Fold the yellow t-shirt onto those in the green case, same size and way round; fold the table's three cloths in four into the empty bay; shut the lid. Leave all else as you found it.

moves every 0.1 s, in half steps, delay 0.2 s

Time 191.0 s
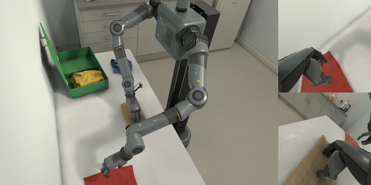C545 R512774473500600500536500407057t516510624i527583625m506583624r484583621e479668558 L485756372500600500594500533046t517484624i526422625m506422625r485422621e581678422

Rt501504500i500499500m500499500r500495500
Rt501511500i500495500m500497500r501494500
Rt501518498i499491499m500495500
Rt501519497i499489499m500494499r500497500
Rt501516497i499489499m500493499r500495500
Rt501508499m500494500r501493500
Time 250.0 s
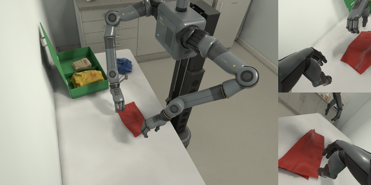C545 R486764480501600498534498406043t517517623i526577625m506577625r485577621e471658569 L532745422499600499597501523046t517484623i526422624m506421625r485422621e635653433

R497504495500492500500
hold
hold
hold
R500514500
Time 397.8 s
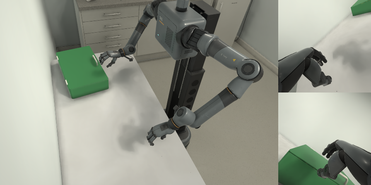C545 R454743567437571470436430470049t517514623i526579625m506579624r485579621e535678654 L540745410494600499597506522046t516484623i526422625m506422624r485422621e632642430

R508482530501502496500t500495500i500505500m500505500r500505500
R507484531501502496500t500498500i500502500m500502500r500502500
R508484536504502495500t500494500i501505500m500505500r499506500
R507484538504502493500t500497500i500502500m500502500r500502500
R507484540503502490500t500494500i501506500m500506500r499506500
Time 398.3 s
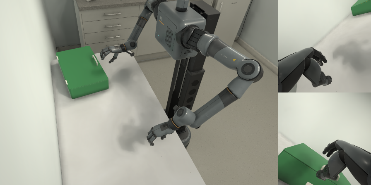C545 R456739575439574472433433469059t517509624i527585625m506585624r484585621e537668658 L540745410494600499597506522046t516484623i526422625m506422624r485422621e632642430

R506486544503502490500t500498500i500503500m500503500r500502500
R504486547504502493500t500494500i501506500m500506500r499506500
R505486552504502493500t500497500i500502500m500503500r500503500
R505486554504502493500t500494500i501505500m500506500r499506500
R504488556504502493500t500497500i500503500m500503500r500503500
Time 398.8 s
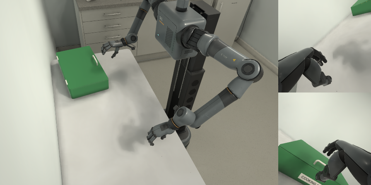C545 R458735587444579476427439468072t516503624i528591625m506591624r483591621e534651662 L540745410494600499597506522046t516484623i526422625m506422624r485422621e632642430

R503490551502502492500t500495500i500505500m500505500r500505500e437412474
R502492547502502492500m500503500r500503500
R500494535504502495500t501497500i500503500m500503500r500503500e427434457
R499496525503502497500e448458465
R500496515e473478479
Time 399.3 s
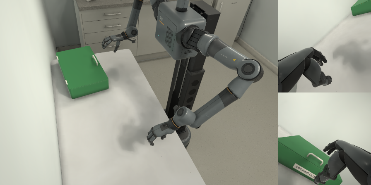C545 R460731601450584478423445468086t516496624i528598625m506598624r483598621e520628657 L540745410494600499597506522046t516484623i526422625m506422624r485422621e632642430

Re492492493
hold
hold
hold
hold
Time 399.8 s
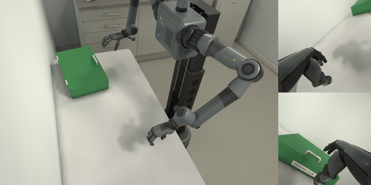C545 R460731604451585480422447468089t517494624i528599625m506599624r483599621e513623652 L540745410494600499597506522046t516484623i526422625m506422624r485422621e632642430

hold
hold
hold
hold
hold
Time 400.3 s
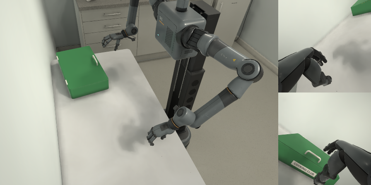C545 R460731604451585480422447468089t517494624i528599625m506599624r483599621e513623652 L540745410494600499597506522046t516484623i526422625m506422624r485422621e632642430

hold
hold
hold
hold
hold
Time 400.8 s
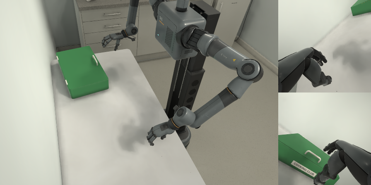C545 R460731604451585480422447468089t517494624i528599625m506599624r483599621e513623652 L540745410494600499597506522046t516484623i526422625m506422624r485422621e632642430

done
